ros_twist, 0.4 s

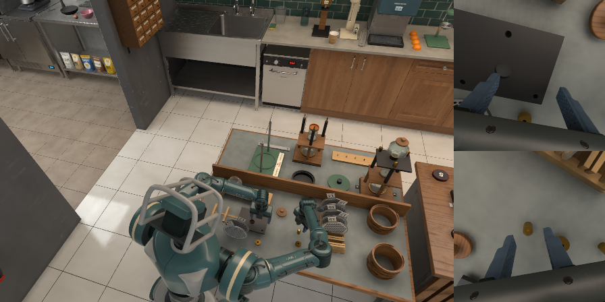R 539 -306 72, 1 0 -100, -50 -86 0, 41. L 473 -99 72, 0 0 -100, 21 -98 0, 83. Base. Camera -286 -420 1480, 57 38 -73, 51 -86 -5

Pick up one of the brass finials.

right_twist: {linear: {x: 0.000, y: 0.000, z: 0.000}, angular: {x: 0.00, y: 0.00, z: 0.00}}
right_gripper: {position: 0.041}
left_twist: {linear: {x: 0.001, y: -0.001, z: -0.004}, angular: {x: 0.00, y: 0.00, z: 0.00}}
left_gripper: {position: 0.083}
cmd_vel: {linear: {x: 0.000, y: 0.000}, angular: {z: 0.000}}
